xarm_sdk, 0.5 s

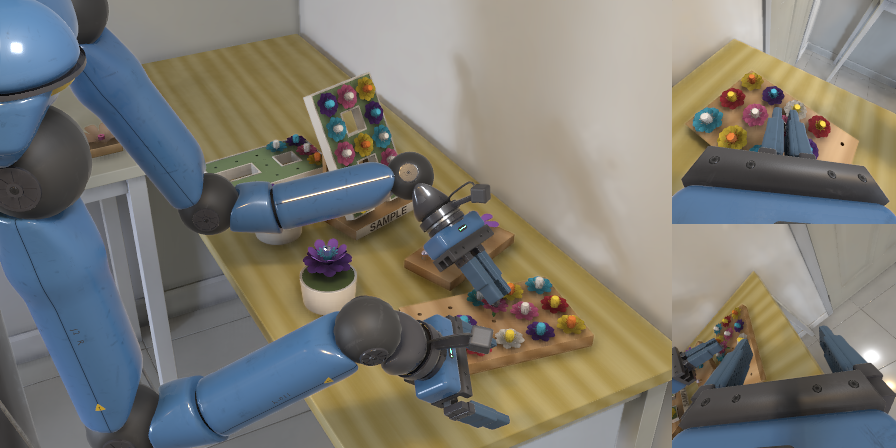R 568 -229 129, 74 18 -65, -11 -92 -38, 94. L 660 3 79, 46 -66 -59, -82 -57 0, 9. Base. Camera 252 -1011 922, 13 82 -55, 98 -17 -2
right.set_servo_cartesian([568.1, -229.4, 128.9, -149.8, -41.0, -27.9])
right.set_gripper_position(850)
left.set_servo_cartesian([660.3, 3.4, 79.3, 180.0, -53.6, -54.9])
left.set_gripper_position(84)
base.move(0.0, 0.0, 0.0)

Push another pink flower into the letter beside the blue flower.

right.set_servo_cartesian([568.0, -229.3, 129.1, -149.8, -41.0, -27.9])
left.set_servo_cartesian([610.9, 63.9, 133.8, 180.2, -53.6, -47.7])
left.set_gripper_position(83)
base.move(0.2, 0.0, 0.0)
